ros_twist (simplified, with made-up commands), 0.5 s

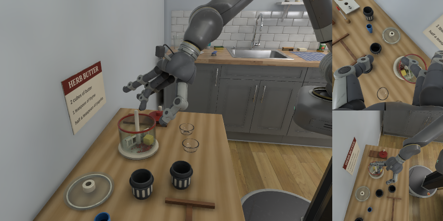R 507 517 209, 24 57 -79, 94 -33 5, 76, tips 0 -51 176, 30 122 159, 0 49 178, -30 122 160. Base. Camera 203 935 468, 48 -76 -45, -84 -54 0

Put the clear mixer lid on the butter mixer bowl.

twist: {linear: {x: 0.093, y: 0.188, z: -0.035}, angular: {x: 0.09, y: 0.01, z: -0.37}}
gripper: {position: 0.077}
thumb: {thumb_x: 0.000, thumb_y: 0.000, thumb_z: 0.000}
index: {index_x: 0.000, index_y: 0.000, index_z: 0.000}
middle: {middle_x: 0.000, middle_y: 0.000, middle_z: 0.000}
ring: {ring_x: 0.000, ring_y: 0.000, ring_z: 0.000}
cmd_vel: {linear: {x: 0.000, y: 0.000}, angular: {z: 0.000}}
